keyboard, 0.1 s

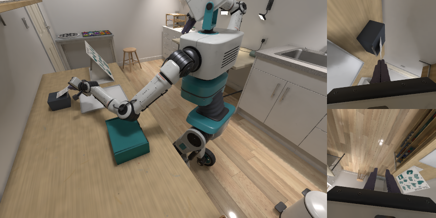R 157 213 1186, -41 79 46, -75 0 -66, 30. L -603 477 843, -81 30 51, -47 -85 -24, 0. Base. Camera 1404, 0 61 79, 100 0 0

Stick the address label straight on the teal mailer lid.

L> d2 r9 w1 x1
